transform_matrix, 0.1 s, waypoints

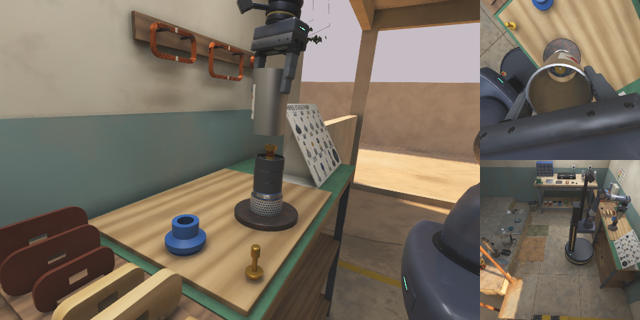R 463 8 303, 5 14 -99, 94 -34 0, 73. Base. Camera 237 497 281, 50 -83 -25, -85 -52 4
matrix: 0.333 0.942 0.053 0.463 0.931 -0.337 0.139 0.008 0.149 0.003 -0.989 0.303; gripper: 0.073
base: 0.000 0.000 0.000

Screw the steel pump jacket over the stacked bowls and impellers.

matrix: 0.340 0.939 0.047 0.454 0.929 -0.343 0.136 0.004 0.144 -0.003 -0.990 0.281; gripper: 0.064
base: 0.000 0.000 0.001
